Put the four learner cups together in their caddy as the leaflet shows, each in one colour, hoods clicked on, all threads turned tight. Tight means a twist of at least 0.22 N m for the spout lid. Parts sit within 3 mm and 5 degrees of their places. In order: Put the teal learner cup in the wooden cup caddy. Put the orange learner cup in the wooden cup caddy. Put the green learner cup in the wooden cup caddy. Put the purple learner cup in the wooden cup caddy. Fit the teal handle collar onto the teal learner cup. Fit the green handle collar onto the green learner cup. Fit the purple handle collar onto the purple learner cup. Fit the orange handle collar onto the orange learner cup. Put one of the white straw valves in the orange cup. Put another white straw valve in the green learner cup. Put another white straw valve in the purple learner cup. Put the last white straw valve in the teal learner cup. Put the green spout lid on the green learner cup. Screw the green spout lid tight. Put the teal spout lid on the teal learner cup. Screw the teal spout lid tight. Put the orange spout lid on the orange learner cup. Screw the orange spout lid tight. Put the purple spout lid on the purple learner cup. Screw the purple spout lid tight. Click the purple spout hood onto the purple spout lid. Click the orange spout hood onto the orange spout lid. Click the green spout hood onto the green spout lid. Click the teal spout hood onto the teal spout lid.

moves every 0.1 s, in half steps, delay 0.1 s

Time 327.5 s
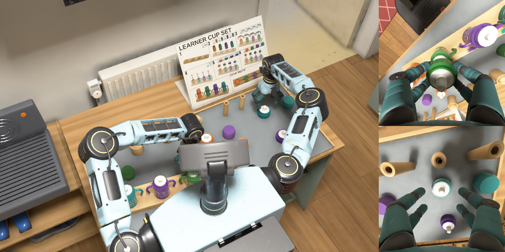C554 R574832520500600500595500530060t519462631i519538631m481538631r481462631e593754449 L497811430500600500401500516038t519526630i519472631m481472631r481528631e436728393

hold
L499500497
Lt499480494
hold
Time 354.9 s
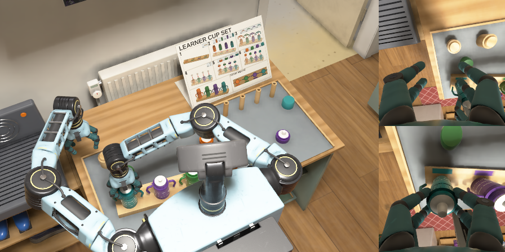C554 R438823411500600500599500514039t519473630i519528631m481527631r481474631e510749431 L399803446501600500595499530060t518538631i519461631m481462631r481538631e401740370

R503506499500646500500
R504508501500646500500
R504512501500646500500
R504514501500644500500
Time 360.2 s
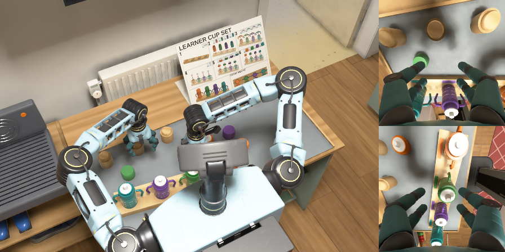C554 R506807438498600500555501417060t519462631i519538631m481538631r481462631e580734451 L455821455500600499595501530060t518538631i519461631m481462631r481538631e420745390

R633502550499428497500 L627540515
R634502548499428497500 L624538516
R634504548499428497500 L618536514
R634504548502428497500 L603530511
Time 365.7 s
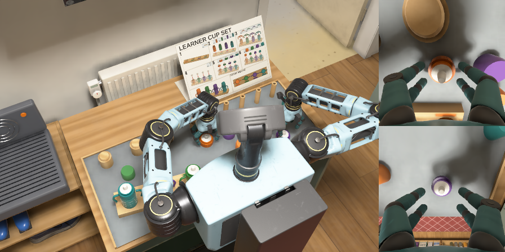C554 R591832486500600500589500546060t519462631i519538631m481538631r481462631e647759437 L510846483500600500596500530060t518538631i519461631m481462631r481538631e470763424

L499514497
hold
hold
hold
Lt500488500i500512500m500512500r500488500
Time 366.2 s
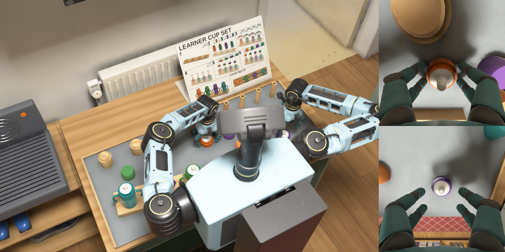C554 R591832486500600500589500546060t519462631i519538631m481538631r481462631e647759437 L511848482500600500596500530060t518538631i519461631m481462631r481538631e471764423

hold
Lt500488500i500512500m500512500r500488500
Lt500499499i500507500m500504500r500493500
Lt500491497i500512497m500513497r500488497
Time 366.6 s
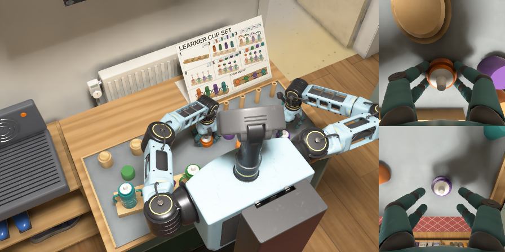C554 R591832486500600500589500546060t519462631i519538631m481538631r481462631e647759437 L511848483500600500596500530042t519528632i519470631m481470631r481529631e471764423

Lt500482494i500526491m500527491r500475492
Lt500475491i500535485m500536485r500466486
hold
L499490497500498500500t500477492i500533486
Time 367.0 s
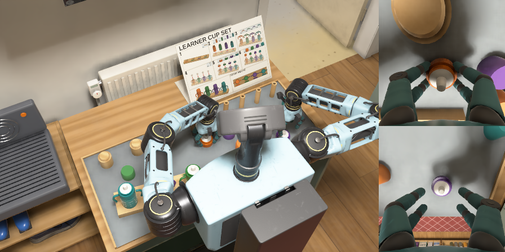C554 R591832486500600500589500546060t519462631i519538631m481538631r481462631e647759437 L511848483500600500596500530038t519527630i519472631m481471631r481527631e471764423

L499474497500494500500
L499456494500480500500
L502440489500462500500
L507428478500440500500
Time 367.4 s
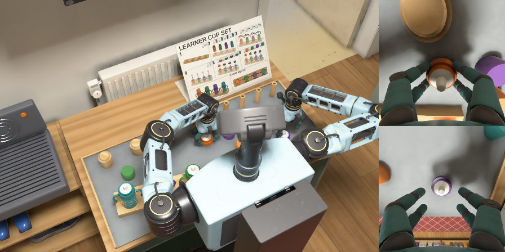C554 R591832486500600500589500546060t519462631i519538631m481538631r481462631e647759437 L511845482500600500594500533038t519526630i519472631m481472631r481527631e470762424

L513422463498426499500
L517420449498414499500
L522422438498404499500
L526426428498396499500
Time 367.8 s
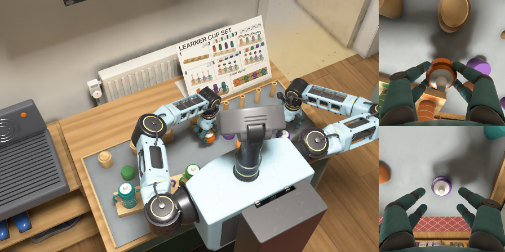C554 R591832486500600500589500546060t519462631i519538631m481538631r481462631e647759437 L513831476500600501569500572038t519526630i519472631m481472631r481527631e462749423

L527432424498390499500e480432487
L527436420498388499500e488428485
L529440416498386499500e494432484
L529444416497384501500
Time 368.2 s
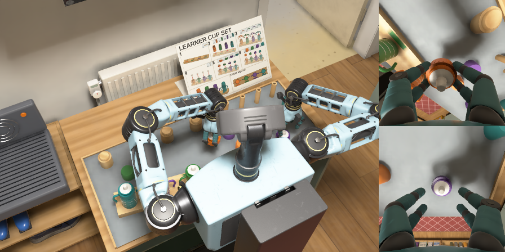C554 R591832486500600500589500546060t519462631i519538631m481538631r481462631e647759437 L518819464500600501512499599038t519526630i519472631m481472631r481527631e459737420

L531448415497384501500
L529454416497388498500
L530462419497392498500
L526478428498398499500
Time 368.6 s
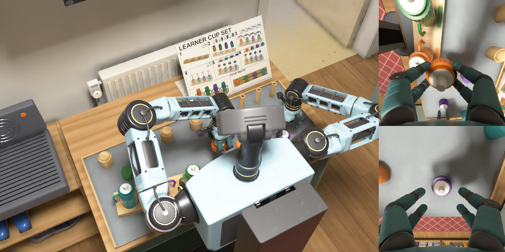C554 R591832486500600500589500546060t519462631i519538631m481538631r481462631e647759437 L522812452500600501454499589038t519526630i519472631m481472631r481527631e459729417

L522496438497406501500
L516512455497416501500
L510520471498426499500
L503518485498444499500
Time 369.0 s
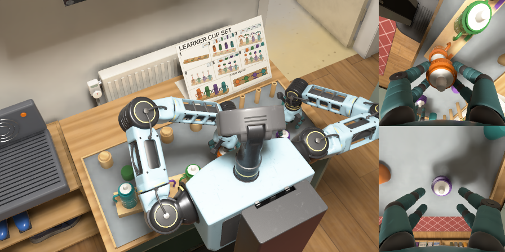C554 R591832486500600500589500546060t519462631i519538631m481538631r481462631e647759437 L526810441500600501413499549038t519526630i519472631m481472631r481527631e462722415

hold
L499504497
hold
L499500497
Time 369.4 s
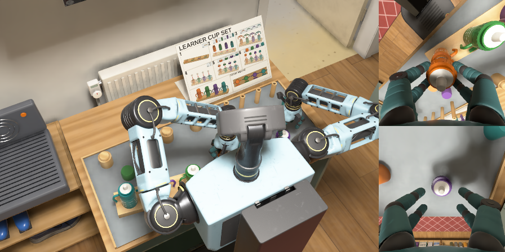C554 R591832486500600500589500546060t519462631i519538631m481538631r481462631e647759437 L527812439500600500404500527038t519526630i519472631m481472631r481527631e464721415

hold
L499502497
L499516497t499478493i501533486m501535486r501468486
L498532496i501533486m501535486r501468486
L498538496i501533486m501535485r501468486
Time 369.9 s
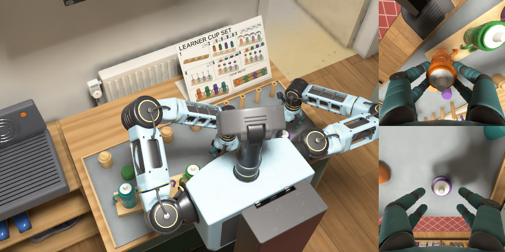C554 R591832486500600500589500546060t519462631i519538631m481538631r481462631e647759437 L527814439500600500404500527038t519526630i519472631m481472631r481527631e465722416

L499538497i501533486m501535485r501468486
L499536497i501533486m501535485r501468486
L499532497501506498500i501533486m501535485r501468486
L499520497501546498500i501533486m501535485r501468486
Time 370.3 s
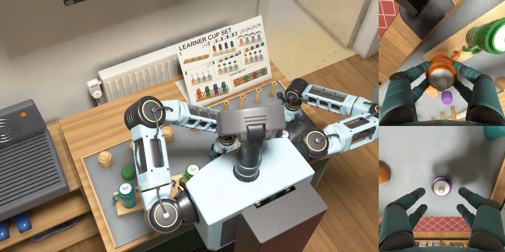C554 R591832486500600500589500546060t519462631i519538631m481538631r481462631e647759437 L527821439500600500404500527038t519526630i519472631m481472631r481527630e466725417

L499510497501590498500i501533486m501535485r501468486
L498506496500624500500i501533486m501534486r501468486
L498506499502638501500i501533486m501534486r501468486
L499506497502642501500i501533486m501534486r501468486
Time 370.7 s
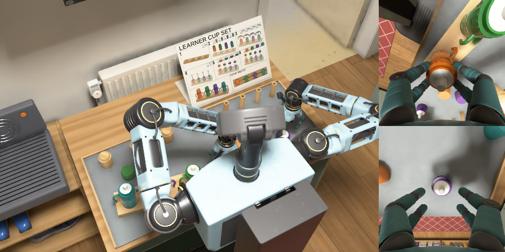C554 R591832486500600500589500546060t519462631i519538631m481538631r481462631e647759437 L527822439501600500429501571038t519526630i519473631m481472631r481527630e463729418

L499506497502644501500i502533486m502534486r502468486
L498506496502644501500i502533486m502535485r502468486
L499506497500644500500i502533486m502534485r502468486
L499506497502642501500i502533486m502534486r502468486e497520505
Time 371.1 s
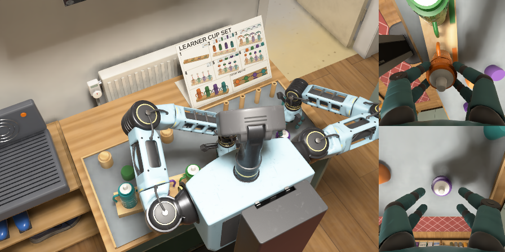C554 R591832486500600500589500546060t519462631i519538631m481538631r481462631e647759437 L527822439501600500495500600038t519526630i519473631m481472631r481527630e461732419

L498506496502642501500i502533486m502534486r502467486
L498506496502642501500i502533486m502534486r502468486
L498506496500644500500i502533486m502534486r502467486
L497508498500644500500i502533486m502534486r502467486
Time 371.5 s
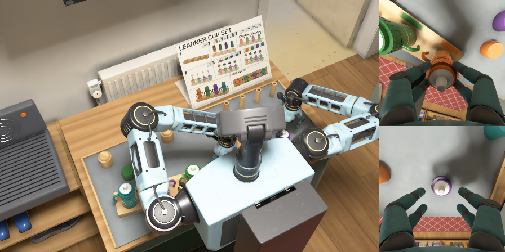C554 R591832486500600500589500546060t519462631i519538631m481538631r481462631e647759437 L527822439500600500578500562038t519527630i519473631m481472630r481527630e460736420

L497508498500644500500i502533486m502534486r502467486
L497506498500642500500t499478493i502533486m502534486r502467486
L498508496500642500500i502533486m502534486r502467486e496514502
L497508498501642498500i502533486m502534486r502467486e499512502
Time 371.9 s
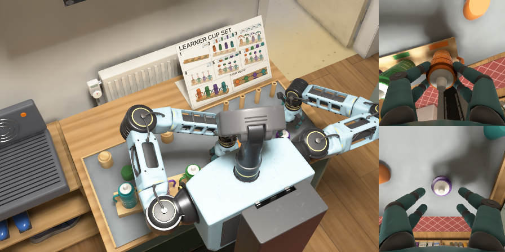C554 R591832486500600500589500546060t519462631i519538631m481538631r481462631e647759437 L527822439500600500599500483038t519527630i519473631m481472630r481527630e458739420

L497508498501644498500i502533486m502534486r502467486
L497508498500644500500i502533486m502534486r502467486
L497508498500644500500i502533486m502534486r502467486
L497508498500642500500i502533486m502534486r502467486
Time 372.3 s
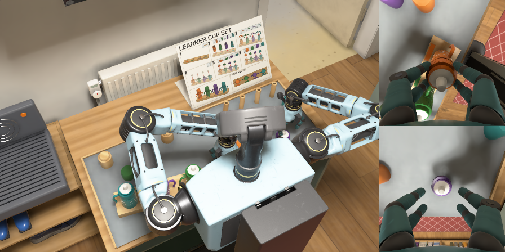C554 R591832486500600500589500546060t519462631i519538631m481538631r481462631e647759437 L527822439500600500561500421038t519527630i519473631m481472630r481527630e458740420

L498508499500642500500i502533486m502534486r502467486
L498508499500642500500i502533486m502534486r502467486
L498508499500642500500t499479494i502533486m502534486r502467486
L497508498500642500500i502533486m502534486r502467486
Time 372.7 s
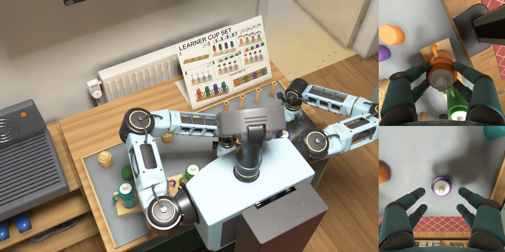C554 R591832486500600500589500546060t519462631i519538631m481538631r481462631e647759437 L527822439500600500472500404038t519527630i519473631m481472630r481527630e457743420

L497508498500636500500i502533486m502534486r502467486e502504501
L497508498500596500500i502533486m502534486r502467486e502502501
L498506499500552500500i502533486m502534486r502467486
Li502533486m502534486r502467486
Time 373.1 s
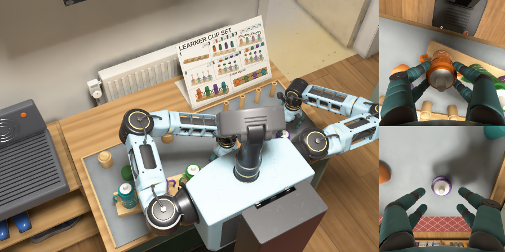C554 R591832486500600500589500546060t519462631i519538631m481538631r481462631e647759437 L527823439500600500419501442038t519527630i519473631m481472630r481527630e457743420

Li502533486m502534486r502467486
Li502533486m502534486r502467486
Li502533486m502534486r502467486
Lt499489498i501518495m501518495r501483495
Lt500499500i500499500m500501500r500499500
Lt500502500i500498500m500498500r500502500
Lt500504500i500496500m500496500r500504500
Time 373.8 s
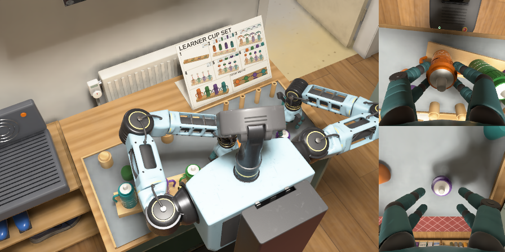C554 R591832486500600500589500546060t519462631i519538631m481538631r481462631e647759437 L527823439500600500414500448041t519528631i519471631m481470631r481528631e457743420

Lt500506500i500494500m500494500r500506500
Lt500507500i500494500m500494500r500506500
Lt500504500i500496500m500497500
hold
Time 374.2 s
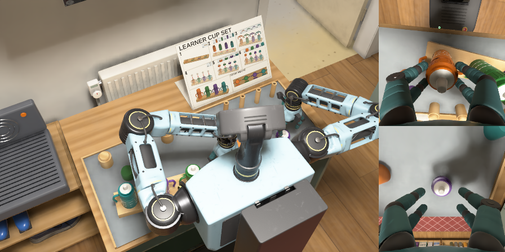C554 R591832486500600500589500546060t519462631i519538631m481538631r481462631e647759437 L527823439500600500414500448053t519535631i519466631m481465631r481534631e457744420

L499496497500476500500
L499492497500432500500r500500501
L499490497500392500500
L499492497500372500500
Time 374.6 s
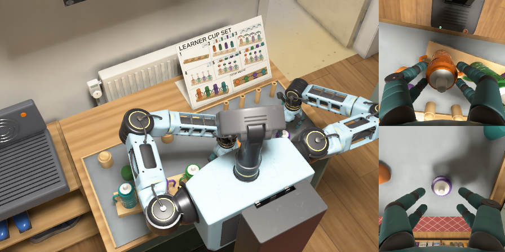C554 R591832486500600500589500546060t519462631i519538631m481538631r481462631e647759437 L527823439500600500428500431054t519535631i519465631m481465631r481535631e457743420

L499496497500364500500
L498498499500362500500
L498500499500362500500
L499500497500362500500e506486499
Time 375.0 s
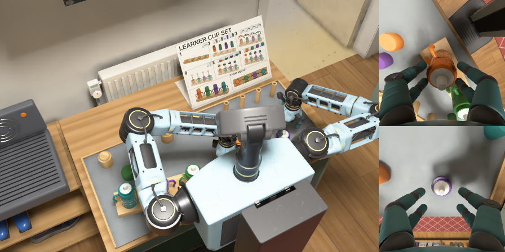C554 R591832486500600500589500546060t519462631i519538631m481538631r481462631e647759437 L527822439500600500490500401054t519535631i519465631m481465631r481535631e457742420

L498500496500362500500
L499498497500362500500
L499498497500364500500
L499500497500364500500
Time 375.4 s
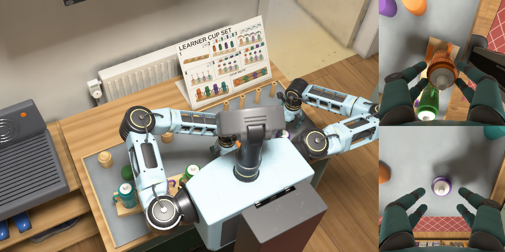C554 R591832486500600500589500546060t519462631i519538631m481538631r481462631e647759437 L527822439500600500573500432054t519535631i519465631m481465631r481535631e458739420

L499500497500364500500
L499500497502362501500
L499498497502362501500e508480498
L499500497500362500500
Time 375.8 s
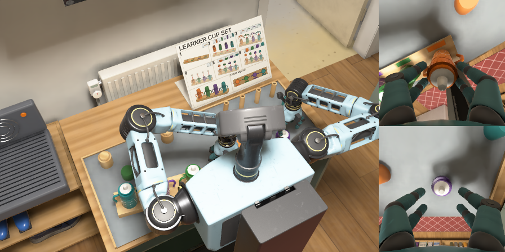C554 R591832486500600500589500546060t519462631i519538631m481538631r481462631e647759437 L527822439500600500600500496054t519535631i519465631m481465631r481535631e459738420

L499500497500362500500
L498500499500362500500
L498498499500362500500
L499498497500362500500e514476497
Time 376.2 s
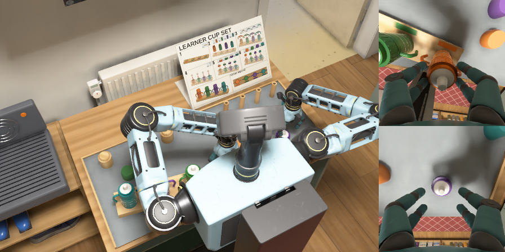C554 R591832486500600500589500546060t519462631i519538631m481538631r481462631e647759437 L527822439500600500571500571054t519535631i519465631m481465631r481535631e460735420

L499498497500364500500
L499500497500364500500
L499500497500388500500
L499500497500430500500
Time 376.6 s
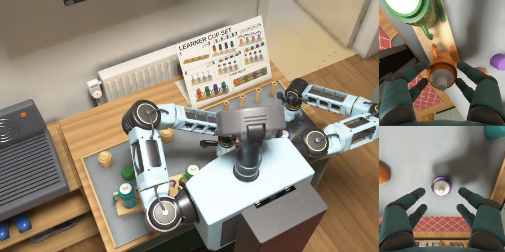C554 R591832486500600500589500546060t519462631i519538631m481538631r481462631e647759437 L527822439500600500497500600054t519535631i519465631m481465631r481535631e462731419

hold
hold
L498498499
hold
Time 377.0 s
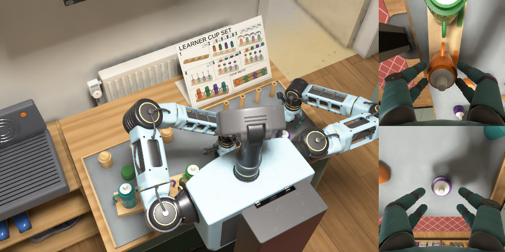C554 R591832486500600500589500546060t519462631i519538631m481538631r481462631e647759437 L527822439500600500467500594054t519535631i519465631m481465631r481535631e463730419

Lt500494501i500506501m500506501r500494500
Lt500488501i500512501m500512501r500488500
Lt500488500i500512500m500512500r500488499
Lt500498499i500504499m500504499r500496499
Lt500489496i500520494m500520494r500480494
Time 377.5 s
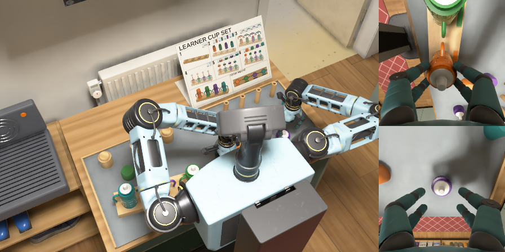C554 R591832486500600500589500546060t519462631i519538631m481538631r481462631e647759437 L527822439500600500467500594041t519527632i519471632m481470632r481529632e463729419

Lt500478492i500535485m500536485r500464485
L499500497500508500500t500472488i500542478m500543478r500457477
L499504497500548500500i500541479m500542479r500457478
L499508497500596500500t499474489m500541479
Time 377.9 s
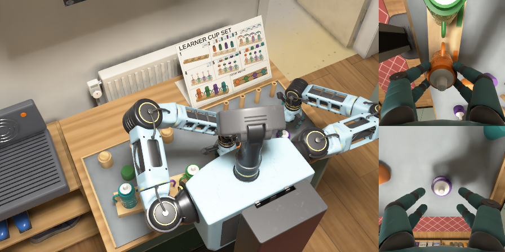C554 R591832486500600500589500546060t519462631i519538631m481538631r481462631e647759437 L527822439500600500468500595037t520526630i519473631m481472631r481528631e463730419

L499508497500630500500t499475490i500541479
L498508496502644501500
L498508496502650501500
L499508497500650500500
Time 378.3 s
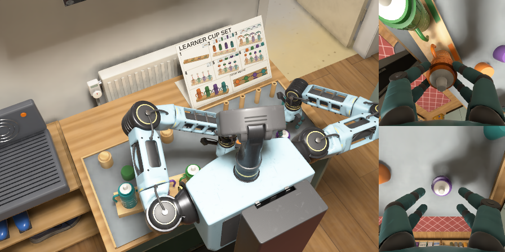C554 R591832486500600500589500546060t519462631i519538631m481538631r481462631e647759437 L527823439500600500532500595037t520525630i519473631m481473631r481527631e461733420

L498508496500650500500
L498508496500650500500e498518503
L498508496500650500500
L498508496500650500500
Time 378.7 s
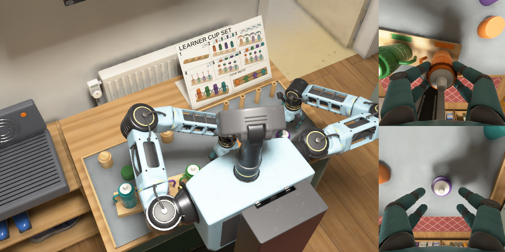C554 R591832486500600500589500546060t519462631i519538631m481538631r481462631e647759437 L527823439500600500597500525037t520525630i519473631m481473631r481527631e460737420

L498508496500650500500
L497508498500650500500
L497510498500650500500
L498514496500650500500
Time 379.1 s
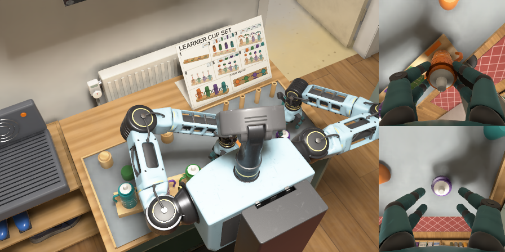C554 R591832486500600500589500546060t519462631i519538631m481538631r481462631e647759437 L527823439500600500580500440037t520525630i519473631m481473631r481527631e458740420

L498518496500650500500e501516503
L497520498500650500500e501516503
L497520498500650500500e501516503
L497520498499650502500e502520504
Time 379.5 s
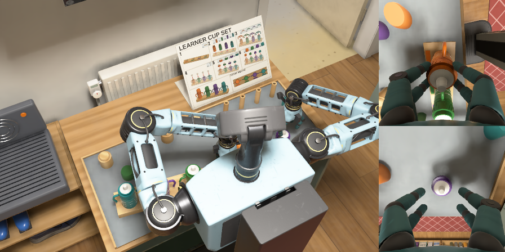C554 R591832486500600500589500546060t519462631i519538631m481538631r481462631e647759438 L527823439500600501504501400037t520525630i519473631m481473630r481527631e458742420

L497520498499650502500e501516503
L497520498499646502500
L497520498498624499500
L497520498497596501500
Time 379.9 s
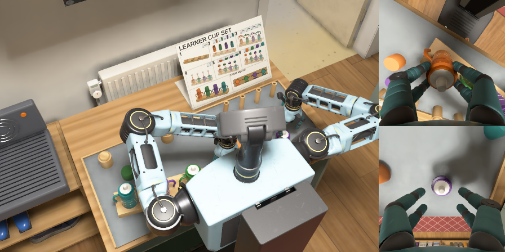C554 R591832486500600500589500546060t519462631i519538631m481538631r481462631e647759438 L527823439500600501427501432036t520525629i519473630m481473630r481527631e457743420

L497520498499558502500
R498502499 L498518499499530502500
R499518502 L497508498
R498538503 L498500496498500499500
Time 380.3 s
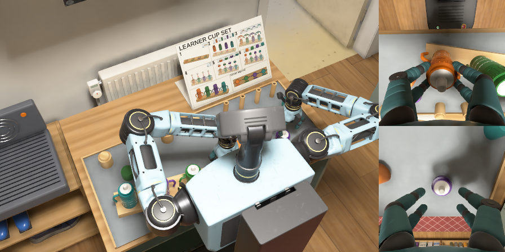C554 R591832486500600500589500546060t519462631i519538631m481538631r481462631e647759438 L527823439500600501409500459036t520525629i519473630m481473630r481527631e457743420

R497560505e489484531 L498500496500476500500
R496572502e484484538 L499500497500448500500
R497568498e482488534 L499502497500428500500
R498554496 L498502496500422500500
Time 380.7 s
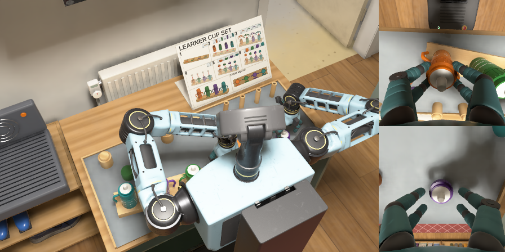C554 R591843487500600499589500545060t519462631i519538631m481538631r481462631e644757444 L527823439500600501417501444037t520525629i519473630m481473630r481527631e457743420

R498532496 L498502496500444500500
hold
L498502496498488499500
hold
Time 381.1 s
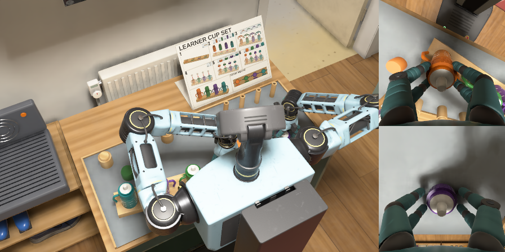C554 R590848487500600500589500545060t519462631i519538631m481538631r481462631e643757445 L527823439500600501436501423037t520525629i519473630m481473630r481527631e457742420

hold
Rt500506500i500494500m500494500r500506500 Lt499481493i500532487m500532487r500467486
Rt500512500i500488500m500488500r500512500 Lt500493498i500512497m500512497r500488497
Rt500512500i500488500m500488500r500512500 Lt500501500i500499500m500499500r500501500
